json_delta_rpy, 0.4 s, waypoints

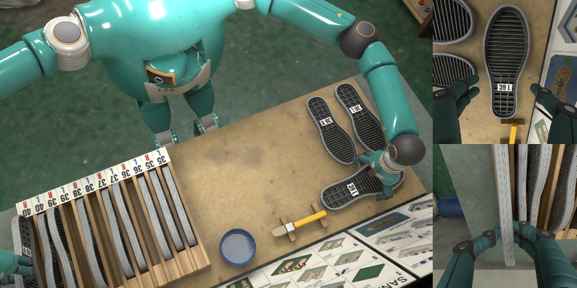R 502 -532 190, 14 -5 -99, 2 100 -5, 5, tips 0 -11 144, 12 11 145, -12 12 145. L 598 382 83, -1 -1 -100, 100 -1 -1, 87, tips 0 53 145, 12 -51 147, -12 -52 147. Base. Camera 727 -110 1118, -35 13 -93, 38 92 -2

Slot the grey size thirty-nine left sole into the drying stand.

{"right": {"position": {"x": -1.2, "y": -0.9, "z": -33.4}, "rotation": {"roll": -0.3, "pitch": 0.3, "yaw": -0.3}, "grip": 0.00, "thumb": {"thumb_x": 0.0, "thumb_y": 20.6, "thumb_z": -11.0}, "index": {"index_x": 0.0, "index_y": -14.5, "index_z": -6.7}, "middle": {"middle_x": 0.0, "middle_y": -14.2, "middle_z": -6.3}}, "left": {"position": {"x": -3.3, "y": 0.1, "z": -39.5}, "rotation": {"roll": -0.1, "pitch": -0.3, "yaw": -0.2}, "grip": 0.70, "thumb": {"thumb_x": 0.0, "thumb_y": 0.5, "thumb_z": 0.0}}, "base": {"forward": -0.7, "left": -0.3, "turn_left": 0.0}}
